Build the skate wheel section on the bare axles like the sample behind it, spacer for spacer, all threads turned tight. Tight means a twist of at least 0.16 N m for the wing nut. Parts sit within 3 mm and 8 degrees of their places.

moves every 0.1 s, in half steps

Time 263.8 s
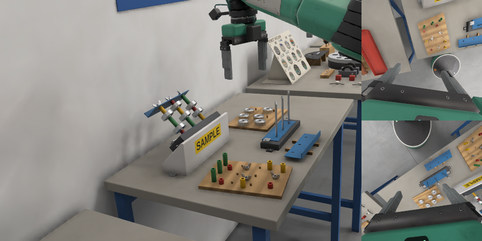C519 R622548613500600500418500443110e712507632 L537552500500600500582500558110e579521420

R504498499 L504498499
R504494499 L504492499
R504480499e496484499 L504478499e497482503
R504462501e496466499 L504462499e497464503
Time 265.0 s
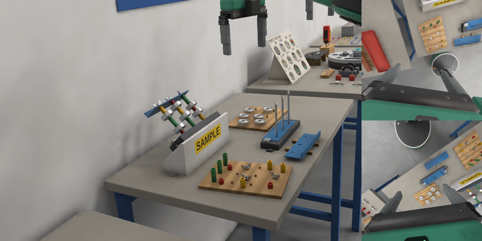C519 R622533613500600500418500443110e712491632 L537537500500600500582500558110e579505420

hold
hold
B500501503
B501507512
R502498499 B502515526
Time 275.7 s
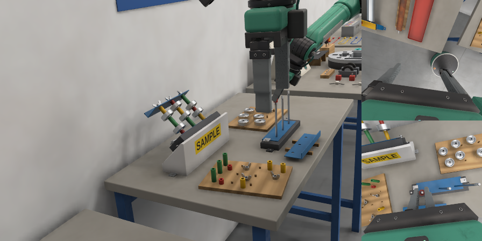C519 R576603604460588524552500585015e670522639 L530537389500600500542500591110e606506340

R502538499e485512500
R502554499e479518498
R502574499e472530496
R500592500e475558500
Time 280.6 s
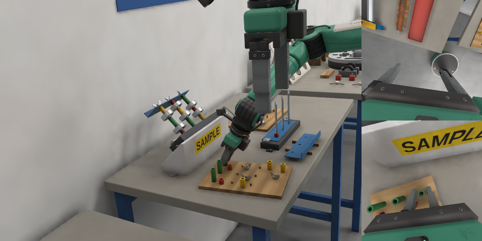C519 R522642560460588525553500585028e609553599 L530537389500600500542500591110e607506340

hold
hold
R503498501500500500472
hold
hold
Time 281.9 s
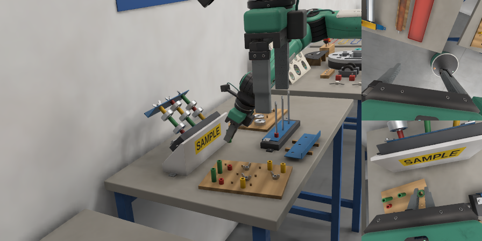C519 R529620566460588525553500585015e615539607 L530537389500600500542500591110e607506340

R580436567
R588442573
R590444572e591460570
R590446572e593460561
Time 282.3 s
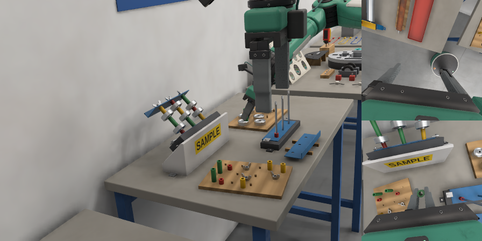C519 R546608581459588525553501585015e632530623 L530537389500600500542500591110e607506340

R590448572e597468555
R590454574e607480554
R594466578e614488548
R597476581e620494542
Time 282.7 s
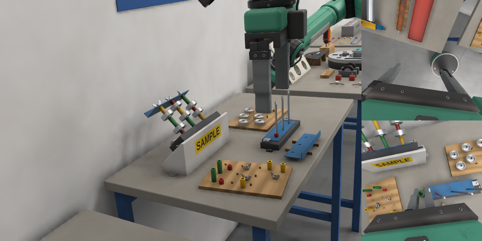C519 R565599596460588525553500585015e656525635 L530537389500600500542500591110e606506340

R597488581e625506536
R596496579e627516529
R593500576e621518519
R579500563e604516509
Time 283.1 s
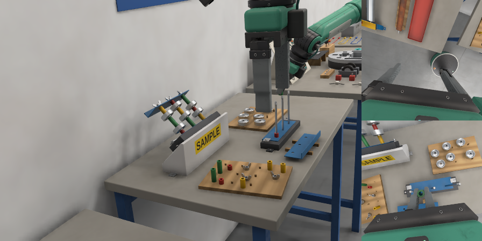C519 R585599613460588525553500585015e683527641 L530537389500600500542500591110e606506340

R554500544
R531500524
R512500511
hold
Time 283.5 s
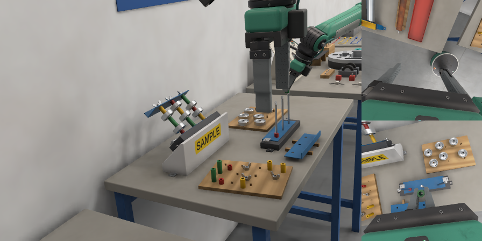C519 R590599617460588525553500585015e694529642 L530537389500600500542500591110e606506340

hold
hold
R504498499
hold
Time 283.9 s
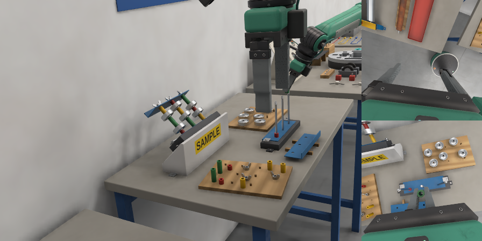C519 R591599617460588525553500585015e694529642 L530537389500600500542500591110e606506340

R503498497
hold
hold
hold
R495502506
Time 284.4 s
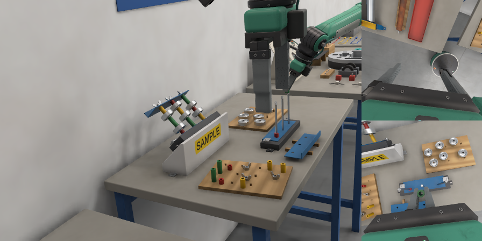C519 R591599617460588525553500585015e694529642 L530537389500600500542500591110e606506340

R487504511
R483504512
R485504511
R492508509
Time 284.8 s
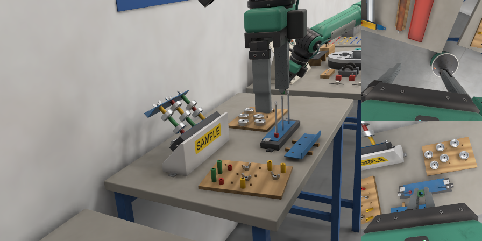C519 R587600619460588525553500585015e691529642 L530537389500600500542500591110e606506340

R497512503
R500516500
R502524499
R504540499
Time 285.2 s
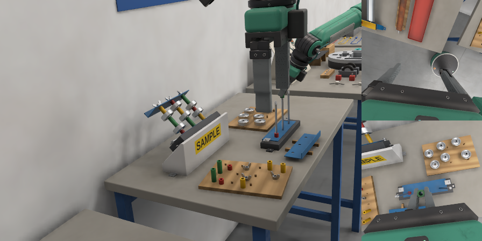C519 R586605620460588525553500585015e690531642 L530537389500600500542500591110e606506340

R503554501e484508501
R502568499
R502576499
R504580499
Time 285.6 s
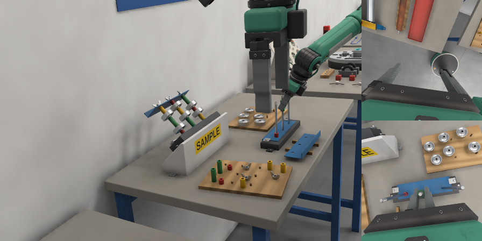C519 R586620620460588526553499585015e686534642 L530537389500600500542500591110e606506340

R502580499498500501500
R502572499e472526498
R502562499e472520496
R502546499
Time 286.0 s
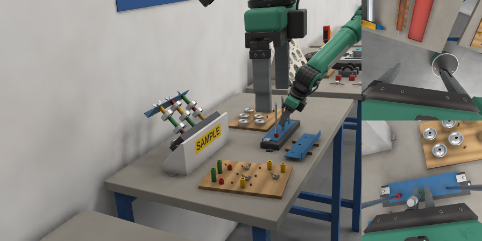C519 R586635620460588525553500585015e681540642 L530537389500600500542500591110e606506340

R504530499
R503514497
hold
hold
hold
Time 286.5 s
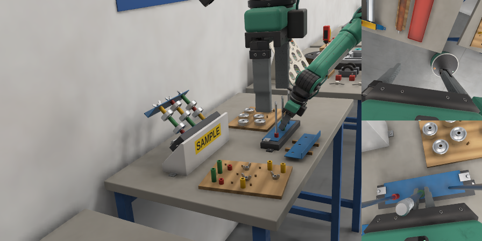C519 R586638620460588525553500585015e680542642 L530537389500600500542500591110e606506340

R501498497500500500513
hold
R502498499
hold
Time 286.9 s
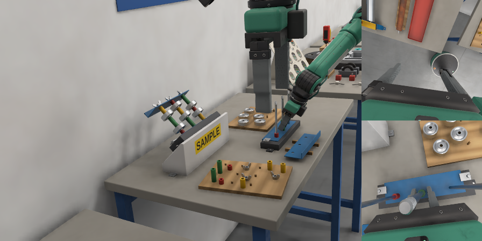C519 R586638619460588525553500585028e679542642 L530537389500600500542500591110e606506340

R511492496
R525482486
R540472468
R551460448e530488503
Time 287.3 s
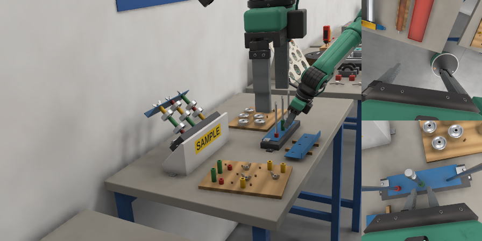C519 R591635616460588525553500585028e684542642 L530537389500600500542500591110e606506340

R529464424e489492499
R481480401e422500493
R444494388e373512481
R430498384e359512471
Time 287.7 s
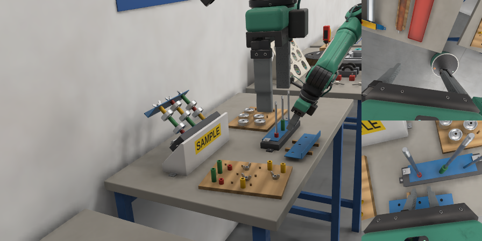C519 R589630597460588525553500585028e671542640 L531537389500600500542500591110e606506340

R432500385e362516460
R434496384e364516448
R434496384e369518438
R433496387e377516430
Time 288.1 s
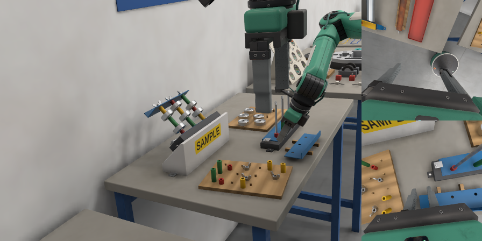C519 R574630572460588525554500584028e642545630 L530537389500600500542500591110e606506340

R433498387e385518421
R434498391e396520415
R445498406e418514427
R462496432
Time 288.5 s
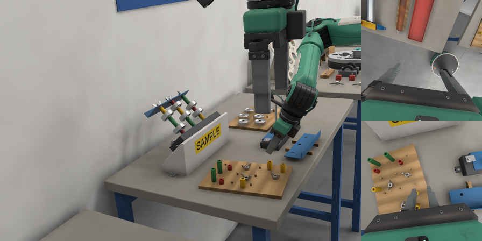C519 R559630547460588525554500584028e621548613 L530537389500600500542500591110e606506340

R480496464
R494496487
hold
hold
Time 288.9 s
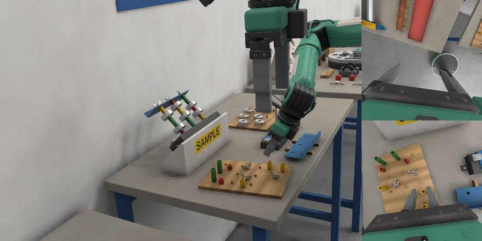C519 R557629544460588525554500584028e617549609 L530537389500600500542500591110e606506340

hold
hold
hold
R501500504
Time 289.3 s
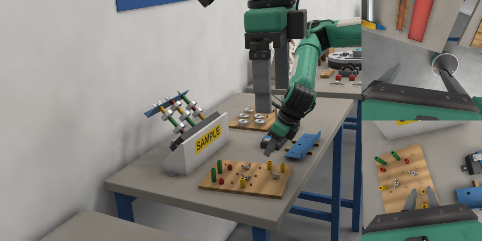C519 R557629544460588525553500585028e617549609 L530537389500600500542500591110e606506340

hold
hold
hold
R503522501
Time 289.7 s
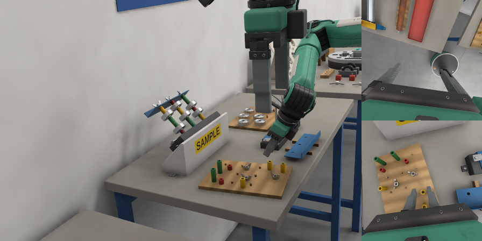C519 R557630545460588525553500585028e617549609 L530537389500600500542500591110e606506340

R505544503
R505556503
R503550501
R503532501
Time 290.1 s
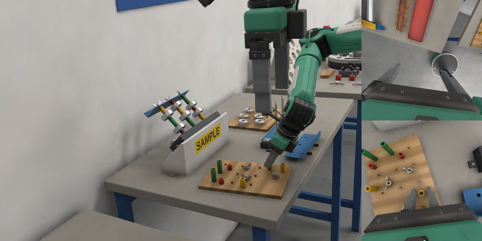C519 R557641545460588525553500584028e617556607 L530537389500600500542500591110e606506340

hold
hold
hold
hold
R502498499500500500472
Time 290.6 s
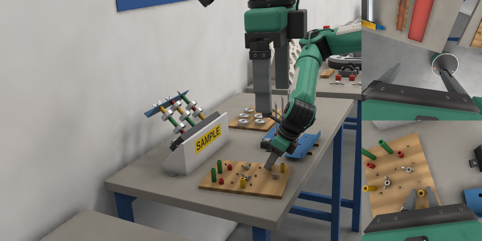C519 R557642545460588525553500585025e617557607 L530537389500600500542500591110e606506340

hold
hold
R503498501
R503494501
R503478501e496482499
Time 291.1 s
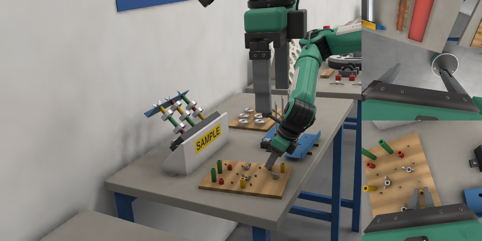C519 R557641545460588525553500585014e617557607 L530537389500600500542500591110e606506340

R503456503e497466505
R507426510
R514404523
R526404549
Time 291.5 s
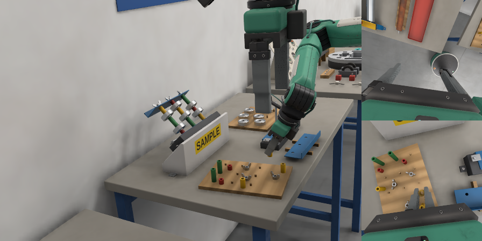C519 R557630546460588525553500585014e619548611 L530537389500600500542500591110e606506340

R539412576e564438564
R549422596e589440575
R553428603e603448575
R554434605e611456568
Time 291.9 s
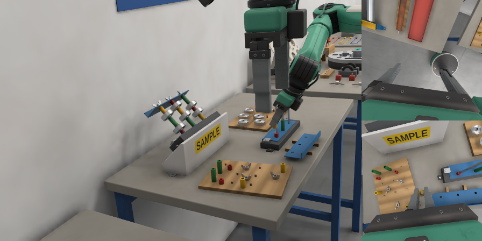C519 R565612562460588525553500585014e637536626 L530537389500600500542500591110e606506340

R554438607e620462561
R558448610e628474552
R559460614e636486545
R560476617e637498535
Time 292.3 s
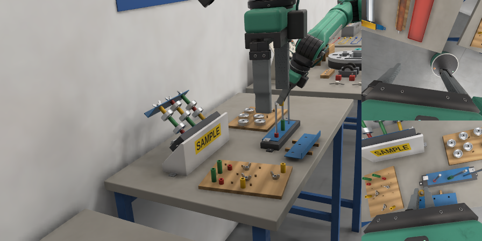C519 R577600585460588525553500585014e665530638 L530537389500600500542500591110e606506340

R561490619e638508526
R561498621e634514514
R561500621e630518505 Le499492503
R561500619e618520496
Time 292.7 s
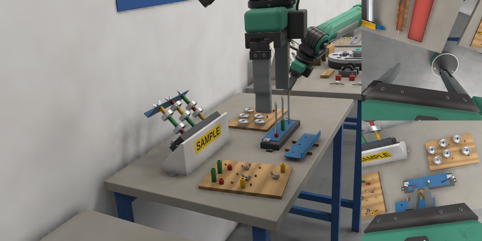C519 R590598611460588525553500585014e694532642 L530537389500600500542500591110e606506340

R558502612e604518490
R543500585e572514490
R528498554
R513498527
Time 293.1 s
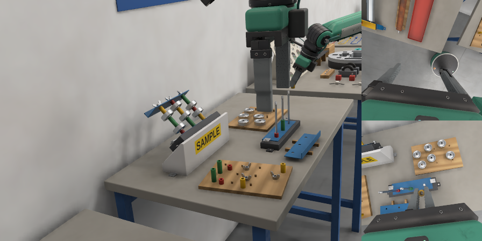C519 R601598632460588525553500585014e711535640 L531537389500600500542500591110e606505340

hold
hold
hold
hold
hold
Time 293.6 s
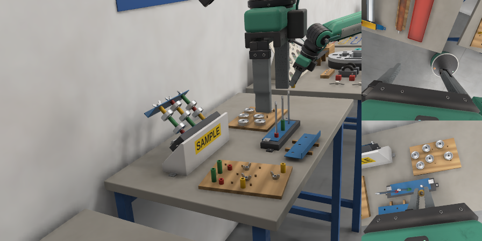C519 R601599634461588525553500585014e712536640 L530537389500600500542500591110e606505340

R501498497
hold
hold
hold
R495500504
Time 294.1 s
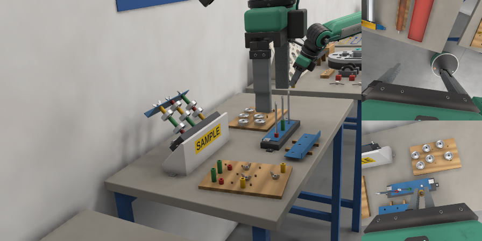C519 R601599633461588525553500585014e712536640 L530537389500600500542500591110e606505340

R486502509
R483504512
R485506511
R490510507
